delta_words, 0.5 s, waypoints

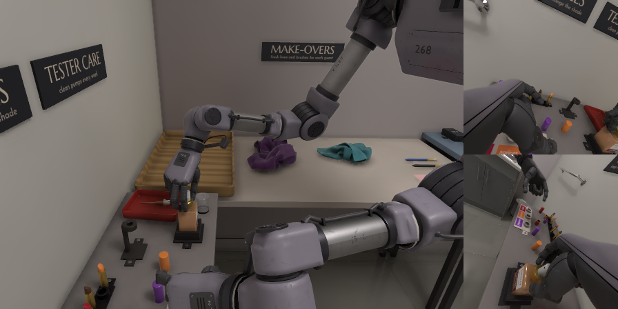R -111 464 674, -1 100 1, -38 1 -92, 34, tips 15 22 124, 23 72 126, 5 71 125, -11 40 66, -27 37 59. L -74 429 393, -22 57 79, 96 0 27, 46, tips 15 -4 124, 24 -88 126, 5 -43 74, -11 -40 66, -27 -38 59. Base. Camera 574, 1 43 90, 100 -2 0

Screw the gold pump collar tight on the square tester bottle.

R up 2 tipnear 1 ccw 26 tipright 1 open 1t500500500i500500500m500501500r500500500l500500500 L right 0 open 1t500500500i500500500m500500499r500500500l500500500 B500500500
